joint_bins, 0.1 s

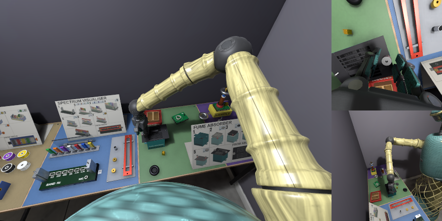R joints 106 -3 52 99 -77 -50 110, 600 210 133, 0 0 -100, 32 95 0, 42. Torso joints 825. Base. Head 6 46. Camera 131 8 843, 69 7 -72, 10 -99 0

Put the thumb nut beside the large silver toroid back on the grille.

131 130 131 130 130 125 106 95 128 128 128 128 128 128
